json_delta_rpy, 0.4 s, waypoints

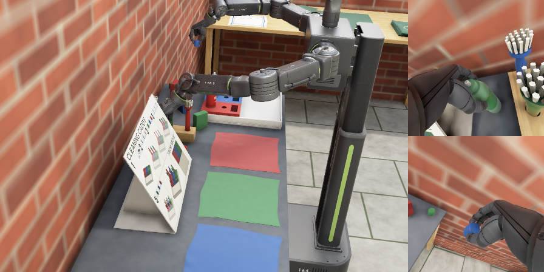R 635 -364 203, 3 17 -98, 99 -16 0, 20, tips 13 21 104, 21 53 106, 5 55 106, -8 36 47, -18 35 42. L 653 335 111, 8 -15 -99, -87 -49 0, 37, tips 13 -15 104, 20 -64 105, 6 -64 105, -8 -34 49, -18 -33 44. Base. Camera 292 1920 996, 11 -86 -50, -99 -15 4

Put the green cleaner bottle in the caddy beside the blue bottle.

{"right": {"position": {"x": -0.2, "y": -0.1, "z": 0.0}, "rotation": {"roll": 0.0, "pitch": 0.0, "yaw": -0.1}, "grip": 0.06, "thumb": {"thumb_x": 2.0, "thumb_y": 22.0, "thumb_z": -7.0}, "index": {"index_x": -2.2, "index_y": -11.7, "index_z": -4.1}, "middle": {"middle_x": -0.2, "middle_y": -9.4, "middle_z": -3.5}, "ring": {"ring_x": -0.1, "ring_y": 0.2, "ring_z": 0.0}, "little": {"little_x": 0.6, "little_y": -0.7, "little_z": 0.5}}, "left": {"position": {"x": -3.1, "y": 0.2, "z": 70.0}, "rotation": {"roll": 0.0, "pitch": -0.1, "yaw": 0.0}, "grip": 0.28, "thumb": {"thumb_x": 2.0, "thumb_y": -24.0, "thumb_z": -6.1}, "index": {"index_x": -1.0, "index_y": 12.4, "index_z": -3.1}, "middle": {"middle_x": -0.2, "middle_y": 12.4, "middle_z": -3.7}, "ring": {"ring_x": 0.0, "ring_y": -1.0, "ring_z": -0.8}, "little": {"little_x": 0.0, "little_y": -1.0, "little_z": -0.8}}, "base": {"forward": 0.2, "left": -0.1, "turn_left": 0.0}}
